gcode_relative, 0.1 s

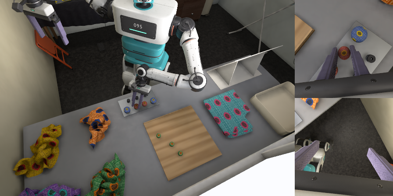R 385 -356 424, 0 0 -100, 0 -100 0, 128. L 403 85 46, 41 -1 -91, -2 -100 0, 32. Base. Camera 858 283 954, -50 -14 -85, -34 94 5

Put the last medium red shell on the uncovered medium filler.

T2 G91 G1 X0.1 Y0.1 Z-2.6 A0.0 B0.0 C0.0 S31.2
